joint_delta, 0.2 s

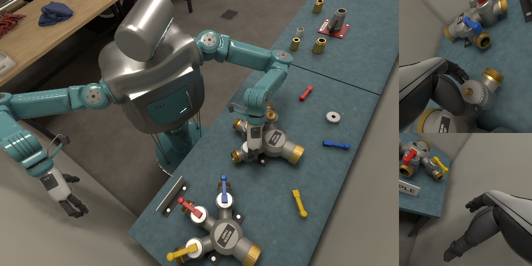R joints 62 110 -29 129 -83 66 -150, 403 -411 242, 0 0 -100, 100 0 0, 96, tips 15 -12 123, 21 106 124, 4 106 125. L joints 74 53 -56 122 64 -84 35, 493 195 100, -12 6 -99, -89 43 13, 62, tips 15 -9 124, 24 -86 125, 7 -85 125. Torso joints 209. Base. Camera 767 -73 878, -49 14 -86, 47 88 -12

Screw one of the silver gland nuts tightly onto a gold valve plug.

R499499500500499500500500t500500500 L450544513549444581516492t499498500i500505500m500505500 B500500500
